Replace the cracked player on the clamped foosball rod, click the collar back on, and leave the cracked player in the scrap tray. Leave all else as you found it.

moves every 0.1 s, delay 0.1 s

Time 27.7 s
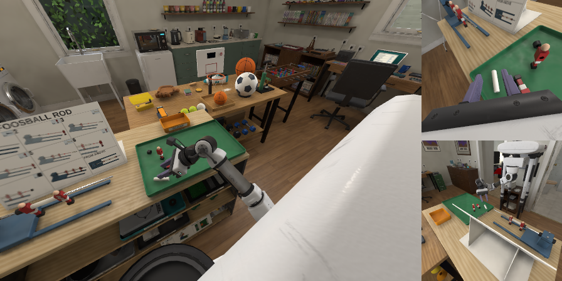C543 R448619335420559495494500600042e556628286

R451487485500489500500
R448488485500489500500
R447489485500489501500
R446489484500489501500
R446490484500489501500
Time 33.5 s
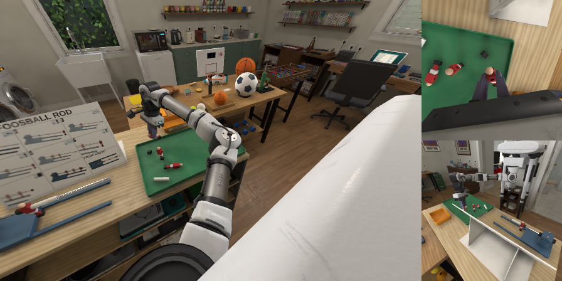C543 R431616390483598503420484558017e510576334

R513497560522490483500
R513497561522489483500
R512497560523489483500
R512501559522490483500
R511506555521491485500
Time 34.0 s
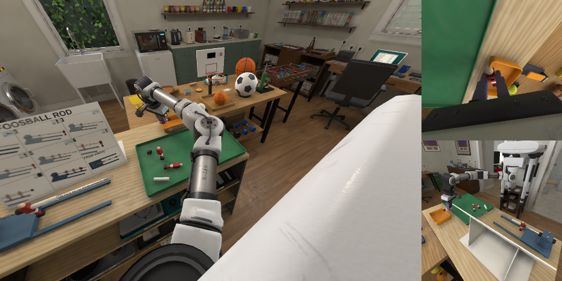C543 R437614419507593537408492537017e498569335

R508516544517492488500
R505524529512494492500
R502526515506497496500
R500521506
R499512501
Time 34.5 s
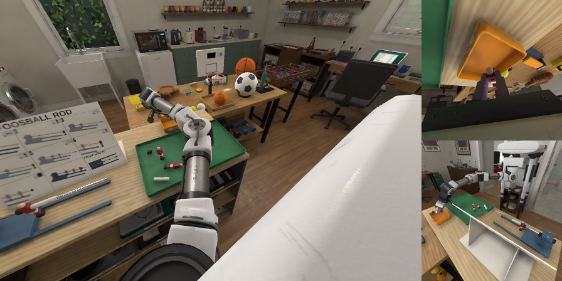C543 R440622435516581556404500528017e493573336

hold
hold
hold
R499506500
R498512500
